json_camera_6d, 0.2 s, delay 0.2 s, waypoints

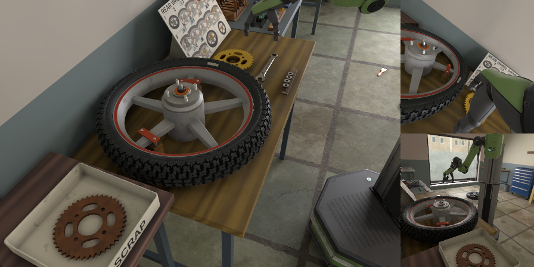R 200 -325 1077, 5 71 70, -91 -25 32, 57, tips 15 -3 124, 15 96 125, 7 43 75, -10 40 66. Base. Camera 777, -6 -71 -70
{"arm": {"position": [0.200, -0.325, 1.077], "rotation": [-0.402, 0.656, -0.638, -0.914, -0.249, 0.320], "gripper": 0.057, "thumb": [0.015, -0.003, 0.124], "index": [0.015, 0.096, 0.125], "middle": [0.007, 0.043, 0.075], "ring": [-0.010, 0.040, 0.066]}, "base": [0.000, 0.000, 0.000]}

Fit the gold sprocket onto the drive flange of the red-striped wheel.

{"arm": {"position": [0.199, -0.324, 1.078], "rotation": [-0.400, 0.657, -0.639, -0.915, -0.244, 0.322], "gripper": 0.057, "thumb": [0.015, -0.002, 0.124], "index": [0.015, 0.097, 0.125], "middle": [0.007, 0.043, 0.074], "ring": [-0.010, 0.040, 0.066]}, "base": [0.091, -0.010, -0.224]}
